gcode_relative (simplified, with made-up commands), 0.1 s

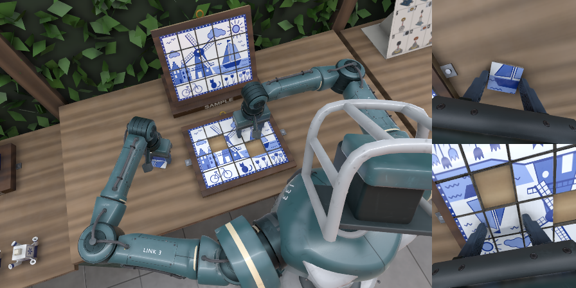R 401 -21 32, 0 0 -100, 16 99 0, 67. L 462 299 18, 0 0 -100, 61 79 0, 57. Base. Camera 37 261 864, 40 -17 -90, -46 -89 -4

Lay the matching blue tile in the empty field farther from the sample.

T1 G91 G1 X0.0 Y0.0 Z0.0 A0.0 B0.0 C0.0 S69.2
T2 G91 G1 X0.0 Y0.0 Z0.0 A0.0 B0.0 C0.0 S48.2
